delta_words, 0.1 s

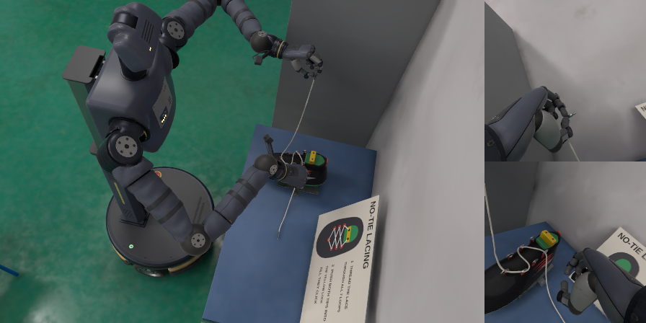R 231 1475 753, 5 99 12, 99 -6 8, 4, tips 17 33 106, 18 61 108, 6 43 74, -10 40 66, -21 39 60. L 294 1230 1014, 66 58 -48, -63 77 7, 0, tips 18 -37 106, 20 -52 108, 6 -44 68, -10 -41 60, -22 -40 55. Base. Camera 1637, 3 87 49, 100 -4 0

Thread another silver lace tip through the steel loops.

R right 4 down 16 away 9 ccw 1 tipleft 1t500500500i500500500m500500500r500500500l501500499 L left 12 down 41 near 4 tipaway 1 cw 1 tipleft 1t500497499i500503498m500500500r500500500l500500500
